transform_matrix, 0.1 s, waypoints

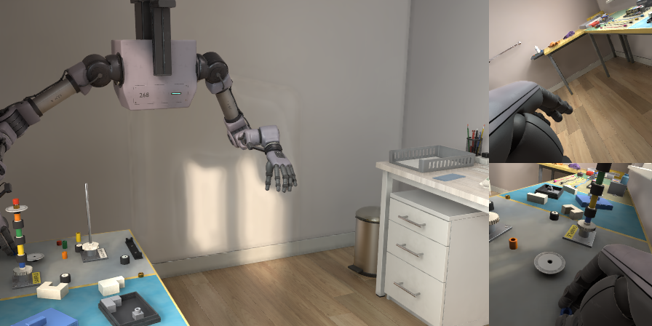R 402 -557 779, 2 39 -92, 100 -4 0, 7, tips 15 34 125, 21 56 127, 5 56 125, -11 40 61, -27 38 56. L 402 307 862, 21 -17 -96, -97 4 -22, 96, tips 15 12 123, 26 -105 124, 5 -106 125, -16 -106 122, -40 -102 103. Base. Camera 2037 -574 1379, -88 41 -22, 42 91 0
right matrix: 0.031 0.999 0.016 0.402 0.918 -0.035 0.394 -0.557 0.394 0.002 -0.919 0.779; gripper: 0.007; thumb: 0.015 0.034 0.125; index: 0.021 0.056 0.127; middle: 0.005 0.056 0.125; ring: -0.011 0.040 0.061; little: -0.027 0.038 0.056
left matrix: -0.078 -0.975 0.210 0.402 -0.984 0.042 -0.173 0.307 0.160 -0.220 -0.962 0.862; gripper: 0.096; thumb: 0.015 0.012 0.123; index: 0.026 -0.105 0.124; middle: 0.005 -0.106 0.125; ring: -0.016 -0.106 0.122; little: -0.040 -0.102 0.103
base: 0.000 0.000 0.000

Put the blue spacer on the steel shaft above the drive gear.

right matrix: 0.031 0.999 0.016 0.402 0.918 -0.035 0.394 -0.557 0.394 0.002 -0.919 0.783; gripper: 0.000; thumb: 0.016 0.040 0.123; index: 0.021 0.052 0.125; middle: 0.005 0.054 0.125; ring: -0.011 0.040 0.062; little: -0.027 0.039 0.055
left matrix: -0.077 -0.977 0.201 0.402 -0.985 0.043 -0.169 0.307 0.156 -0.211 -0.965 0.862
base: 0.000 0.000 -0.001
